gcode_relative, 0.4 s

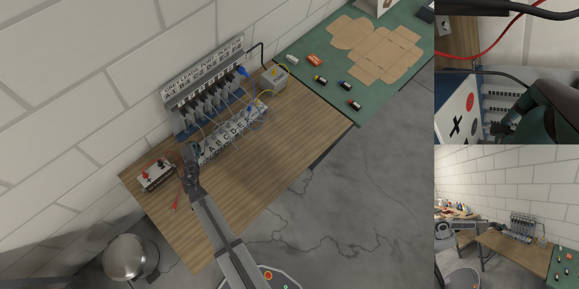R 845 -110 870, 33 -74 -59, 94 27 20, 0, tips 13 37 122, 16 62 122, 7 32 70, -8 29 64, -17 31 56. Base. Camera 362 40 1949, 38 -20 -90, -50 -87 -2

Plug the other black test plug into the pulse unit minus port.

G91 G1 X-0.5 Y0.0 Z-8.5 A0.8 B0.7 C0.0 S0.0
